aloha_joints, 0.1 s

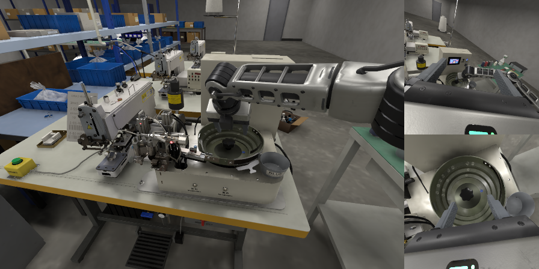R joints 102 0 -107 62 -102 76 73, 610 -3 965, 49 -16 -86, -17 -98 8, 70. L joints 74 53 6 134 -93 89 40, 331 208 1326, 81 -58 -7, -57 -81 10, 110. Torso joints 370. Camera 128 14 1262, 82 13 -56, 16 -99 0
[1.291, 0.917, 0.113, 2.334, -1.619, 1.559, 0.700, 1.00, 1.781, 0.001, -1.863, 1.073, -1.783, 1.323, 1.280, 0.64, 0.370]

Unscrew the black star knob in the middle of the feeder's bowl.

[1.289, 0.916, 0.114, 2.334, -1.618, 1.559, 0.699, 1.00, 1.714, -0.140, -1.824, 0.767, -1.707, 1.389, 1.348, 0.64, 0.370]
